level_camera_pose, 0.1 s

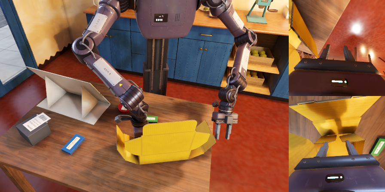R -21 755 593, 0 100 -1, -12 1 99, 58. L 386 769 628, -6 86 -51, 98 14 12, 45. Base. Camera 844, 0 63 77, 100 -1 0
R495689398500600499488501599058 L596692407494586449598514512045 B500500500

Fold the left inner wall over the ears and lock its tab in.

R494692400500600500488500599059 L589697406492585449598516511045
